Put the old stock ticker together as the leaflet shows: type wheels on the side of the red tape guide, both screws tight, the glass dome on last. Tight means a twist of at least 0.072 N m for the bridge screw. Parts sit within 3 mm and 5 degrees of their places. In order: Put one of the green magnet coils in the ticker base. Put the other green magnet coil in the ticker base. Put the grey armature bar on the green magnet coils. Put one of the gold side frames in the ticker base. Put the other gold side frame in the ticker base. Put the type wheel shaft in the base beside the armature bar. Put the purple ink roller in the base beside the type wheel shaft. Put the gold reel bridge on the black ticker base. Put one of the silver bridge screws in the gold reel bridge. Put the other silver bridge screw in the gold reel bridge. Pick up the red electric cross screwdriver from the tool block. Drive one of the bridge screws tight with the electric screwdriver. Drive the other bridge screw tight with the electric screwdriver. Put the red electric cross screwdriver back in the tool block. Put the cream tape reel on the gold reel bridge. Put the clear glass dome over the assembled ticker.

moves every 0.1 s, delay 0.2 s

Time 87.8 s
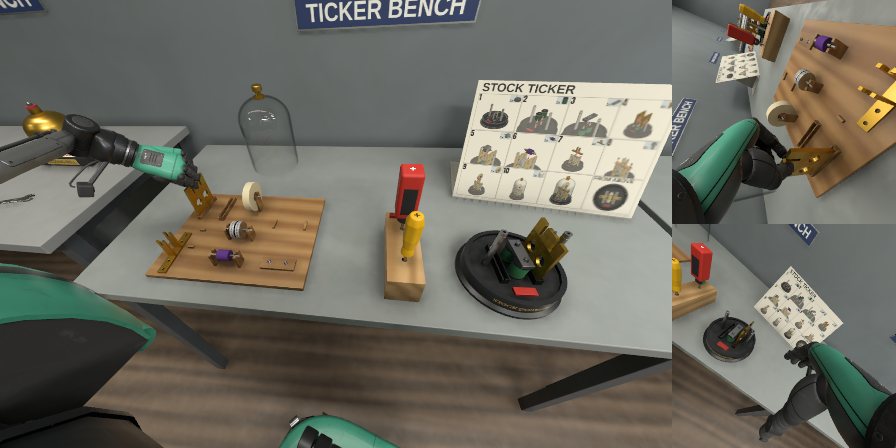C546 R614544273500600500506500600096t515488623i521606624m504606625r487607622l472604602e614548184 L396592382507587549401500514000t515461624i516447625m506456568r490460561l479460555e381534285 E524538

hold
Lm500500497l500499498
hold
Lm500499498r500499499l500499499
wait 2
L501486500r499499499l500499499
L504471499
L514456496500501500500
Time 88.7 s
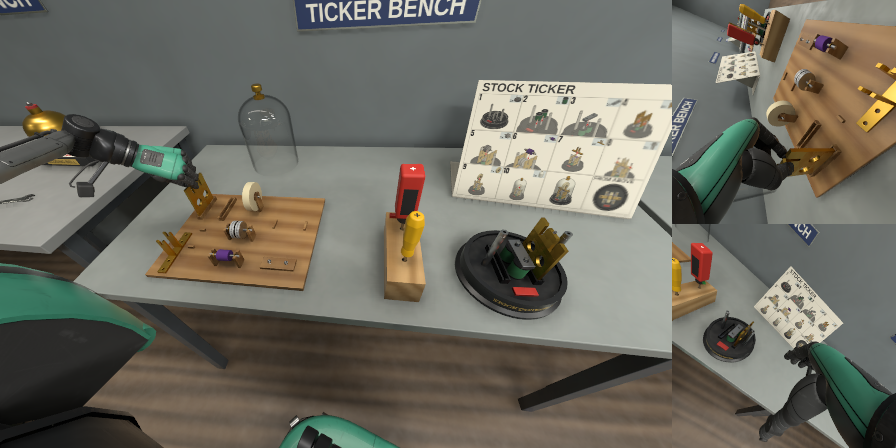C546 R614544273500600500506500600096t515488623i521606624m504606625r487607622l472604602e614548184 L396592382507587549401500514000t515461624i516447625m506455563r490458557l478459551e381534285 E524538

L528450491
L544449488501501500500
L554454485501501500500
L561461483500502499500
L563465482500502499500
